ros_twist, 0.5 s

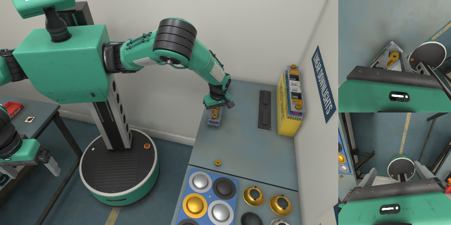R 577 39 1115, 0 0 -100, 0 -100 0, 110. L 183 625 871, 1 0 -100, 23 -97 0, 34. Base. Camera 880 430 1633, -69 -2 -72, 3 100 -6

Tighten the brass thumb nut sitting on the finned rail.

right_twist: {linear: {x: 0.000, y: 0.000, z: 0.000}, angular: {x: 0.00, y: 0.00, z: 0.00}}
right_gripper: {position: 0.110}
left_twist: {linear: {x: -0.001, y: 0.001, z: 0.000}, angular: {x: -0.01, y: 0.00, z: 2.15}}
left_gripper: {position: 0.034}
cmd_vel: {linear: {x: 0.000, y: 0.000}, angular: {z: 0.000}}
